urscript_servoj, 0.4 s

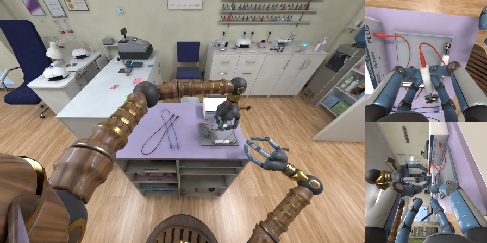R joints 75 -5 -33 117 89 -93 157, 576 -282 104, 63 78 1, -54 45 -71, 35, tips 0 -27 178, 27 0 179, 0 27 179, -27 0 179. L joints 5 85 -89 79 -95 90 -47, 685 -144 96, 0 0 -100, -51 -86 0, 23, tips 0 22 176, 17 -11 174, 3 -21 176, -20 8 175. Torso joints 354. Base. Camera 116 12 699, 68 12 -72, 17 -98 0
servoj([1.3092, -0.0840, -0.5845, 2.0342, 1.5602, -1.6233, 2.7437]) # right
rq_move(209) # right
set_thumb([0.000, -0.027, 0.178]) # right
set_index([0.027, 0.000, 0.179]) # right
set_middle([0.000, 0.027, 0.179]) # right
set_ring([-0.027, 0.000, 0.179]) # right
servoj([0.0941, 1.4762, -1.5620, 1.3847, -1.6659, 1.5652, -0.8151]) # left
rq_move(225) # left
set_thumb([0.000, 0.022, 0.176]) # left
set_index([0.017, -0.011, 0.174]) # left
set_middle([0.003, -0.021, 0.176]) # left
set_ring([-0.020, 0.008, 0.175]) # left
set_torso([0.354])
set_base([0.000, 0.000, 0.0000])

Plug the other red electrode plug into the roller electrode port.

servoj([1.3097, -0.0861, -0.5836, 2.0288, 1.5594, -1.6249, 2.7366]) # right
rq_move(208) # right
set_index([0.028, 0.000, 0.179]) # right
set_middle([0.000, 0.027, 0.178]) # right
servoj([0.1077, 1.4480, -1.5434, 1.3773, -1.6996, 1.5782, -0.2235]) # left
rq_move(244) # left
set_thumb([0.002, 0.003, 0.164]) # left
set_index([-0.004, 0.009, 0.160]) # left
set_middle([-0.007, 0.000, 0.163]) # left
set_ring([0.000, -0.011, 0.163]) # left
set_torso([0.356])
set_base([0.000, 0.000, 0.0001])
